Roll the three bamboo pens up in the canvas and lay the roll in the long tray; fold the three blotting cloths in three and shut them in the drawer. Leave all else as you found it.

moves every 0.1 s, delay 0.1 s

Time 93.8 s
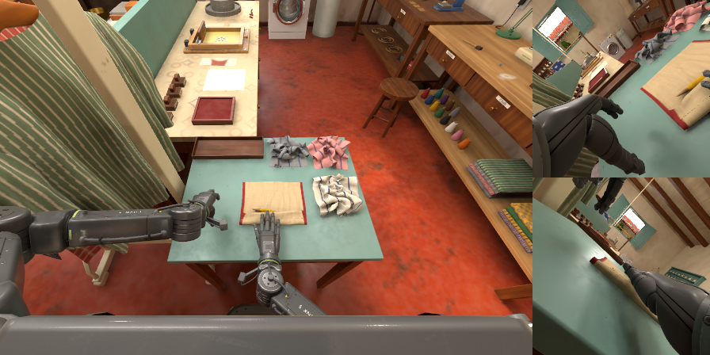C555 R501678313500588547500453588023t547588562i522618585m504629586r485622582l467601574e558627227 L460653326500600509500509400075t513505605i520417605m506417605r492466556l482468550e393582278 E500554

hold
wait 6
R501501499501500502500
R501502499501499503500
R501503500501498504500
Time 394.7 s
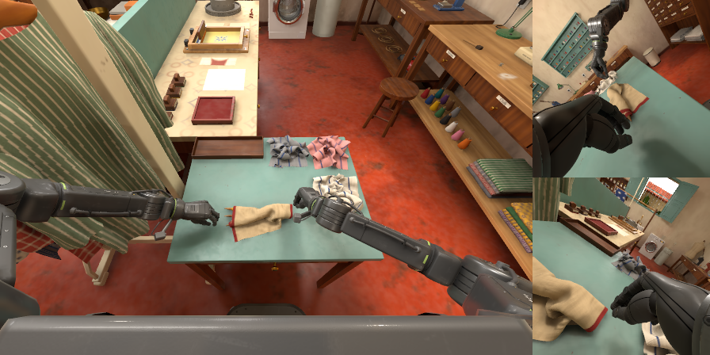C555 R528658334478597509493489599000t512537604i520542605m505544605r492534551l482534546e602606264 L456666321522597504404523482007t512470605i520451605m505451605r492467555l482467550e394568286 E500554

R490521495 L508513498500498501500
R493517496 L507512498500497500500
R497510498
R498504498 L503503499
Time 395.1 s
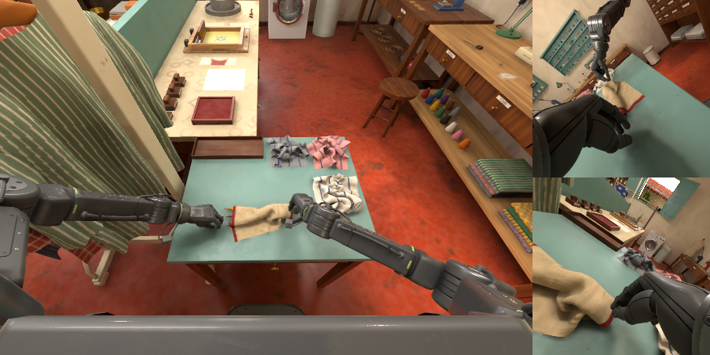C555 R525665333479597509495490599000t512537604i520542605m505544605r492534551l482534546e597610263 L458671320522598504404522480007t512470605i520451605m505451605r492467555l482467550e396573287 E500554

hold
L501500499
hold
R501500499
R501502499
R501504500
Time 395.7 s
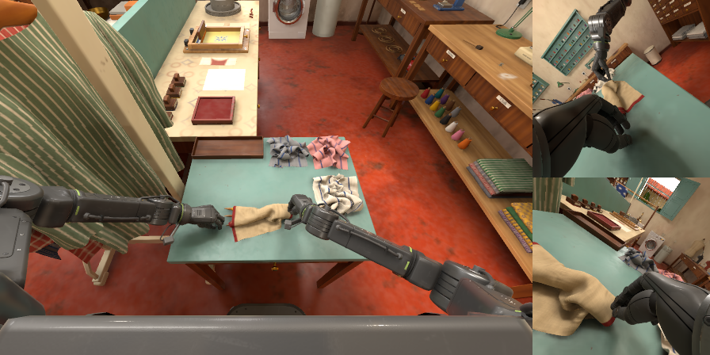C555 R524666333479597509495490599000t512537604i520542605m505544605r492534551l482534546e596611262 L459672320522597504405523480007t512470605i520451605m505451605r492467555l482467550e396574287 E500554

R500506500
R500506499 Lt501500499
R500507499
R500506499t501506498i499495498m500497499 Lt501500500
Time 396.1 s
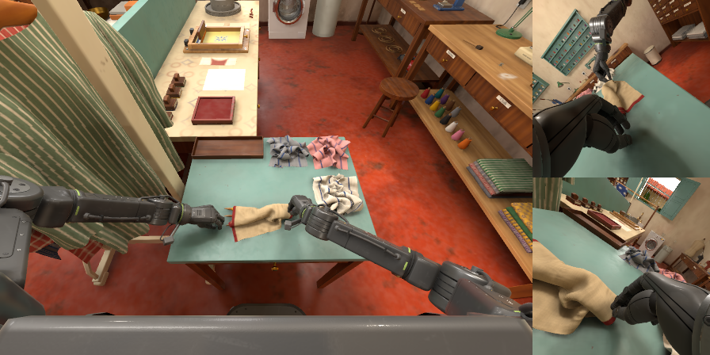C555 R524668333479597509495490599000t512537604i520542605m505544605r492534551l482534546e595611262 L459672320522597504405523480007t512470605i520451605m505451605r492467555l482467550e396574287 E500554

R500506499t501510496i498493498m499495498r499501499l500500499
R500506499r499500498l500500498
R501506499r500500498
R501506499r500501498
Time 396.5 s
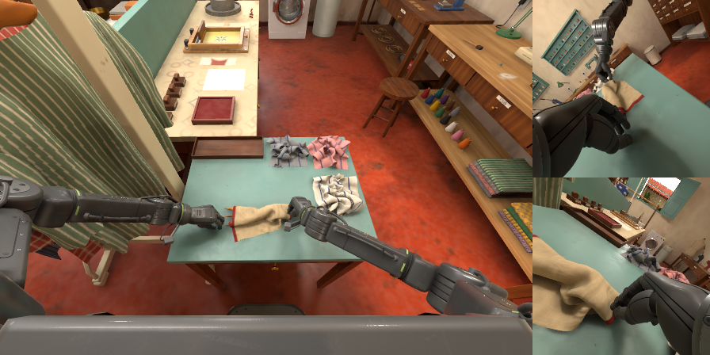C555 R524670333479597509495490599000t512538604i520542605m505543605r491535550l482534545e594612262 L459672320522597504405523480007t513470604i520451605m505451605r492467555l482467550e396574287 E500554

Rr500501498l500501499
R500502499l500501499
Rr500501499
Rr500501499
Rl500500499
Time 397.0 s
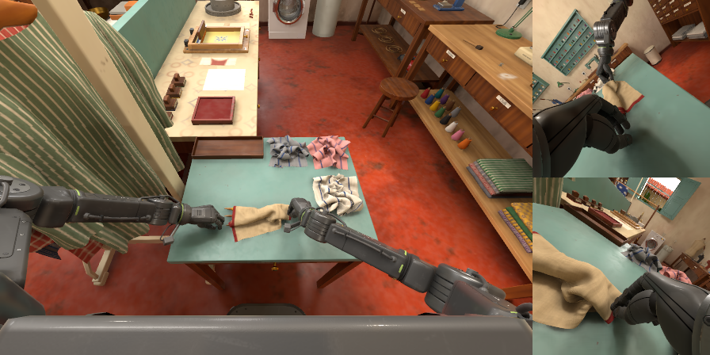C555 R524672333479597509495490599000t512538604i520541605m504543605r492536547l482535543e594613262 L459672320522597504405523480007t513470605i520451605m505451605r492467555l482467550e396574287 E500554

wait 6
R501500500 L502500500500500503500
L504500500499500506500
L507501501498500510500
L509501502498500512500t499500500
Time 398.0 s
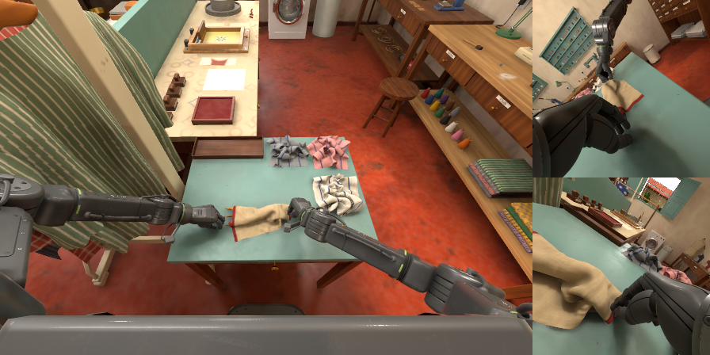C555 R524672333479597509495490599000t512538604i520541605m504543605r492536547l482535543e594613262 L459672320521598504404521480007t513470605i520451605m505451605r492467555l482467550e397573288 E500554

L509501502498500511500
L509500502499500507500
R500500499 L509500502t499501500
L510500502
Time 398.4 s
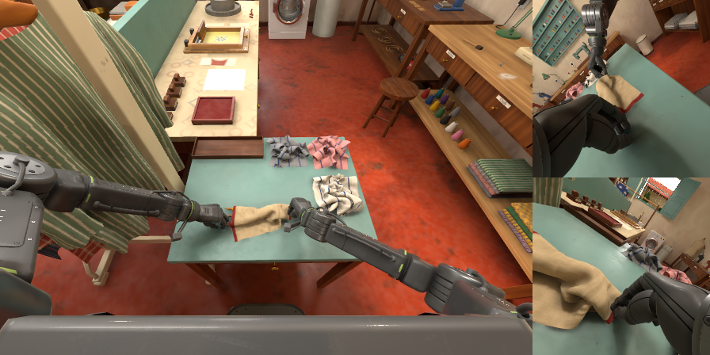C555 R524672333479597509495490599000t512538604i520541605m504543605r492536547l482535543e594613262 L462672321508600501402508479007t513470605i520451605m505451605r492467555l482467550e402569294 E500554

L510500502
L511500502
L511500502
L511500502t500499499
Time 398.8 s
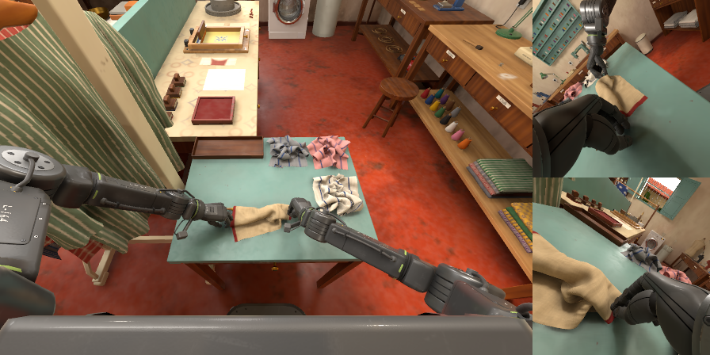C555 R524672333479597509495490599000t512538604i520541605m504543605r492536547l482535543e594613262 L465672322507600501402507479008t512472605i520451605m505451605r492467555l482467550e404569296 E500554

L512500502
L512500501t501498500
L511499501
L508499500
